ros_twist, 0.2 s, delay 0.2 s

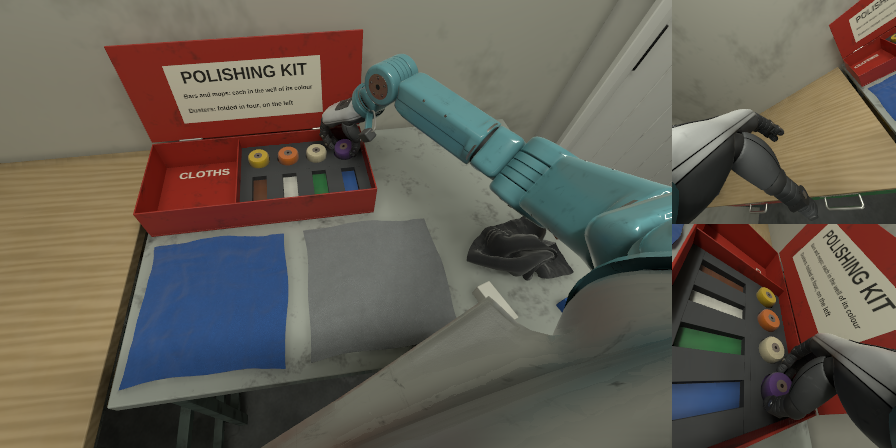R 599 -348 887, 3 -12 -99, 90 44 -3, 38, tips 16 19 124, 21 71 125, 4 73 125. L 334 459 1198, 0 0 -100, -100 0 0, 96, tips 15 12 123, 21 -106 124, 4 -106 125. Base. Head -31 54. Camera 117 -37 1390, 50 -30 -81, -52 -85 0

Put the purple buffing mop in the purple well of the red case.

right_twist: {linear: {x: 0.000, y: 0.000, z: 0.000}, angular: {x: 0.00, y: 0.00, z: 0.00}}
right_gripper: {position: 0.037}
right_thumb: {thumb_x: 0.005, thumb_y: -0.064, thumb_z: 0.010}
right_index: {index_x: 0.004, index_y: 0.035, index_z: 0.005}
right_middle: {middle_x: -0.004, middle_y: 0.028, middle_z: 0.003}
left_twist: {linear: {x: 0.000, y: 0.000, z: 0.000}, angular: {x: 0.00, y: 0.00, z: 0.00}}
left_gripper: {position: 0.096}
left_thumb: {thumb_x: 0.000, thumb_y: 0.000, thumb_z: 0.000}
left_index: {index_x: 0.000, index_y: 0.000, index_z: 0.000}
left_middle: {middle_x: 0.000, middle_y: 0.000, middle_z: 0.000}
cmd_vel: {linear: {x: 0.000, y: 0.000}, angular: {z: 0.00}}
head: {pan: 0.00, tilt: 0.00}
